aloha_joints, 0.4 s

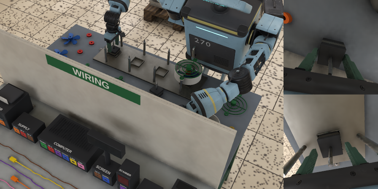R joints 78 117 -85 122 -90 63 -85, 215 -567 65, 0 0 -100, 100 0 0, 70. L joints 109 3 -113 43 -79 69 -128, 654 86 38, 11 2 -99, -21 98 0, 62. Torso joints 457. Base. Camera 1595 431 1445, -59 -34 -73, -51 86 1
[1.900, 0.050, -1.976, 0.749, -1.373, 1.208, -2.239, 0.57, 1.364, 2.048, -1.475, 2.130, -1.575, 1.095, -1.479, 0.63, 0.457, 0.000, 0.000, 0.000]

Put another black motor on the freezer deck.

[1.899, 0.049, -1.976, 0.748, -1.373, 1.207, -2.239, 0.40, 1.413, 2.091, -1.264, 2.179, -1.446, 1.311, -1.464, 0.39, 0.457, 0.000, 0.000, 0.000]
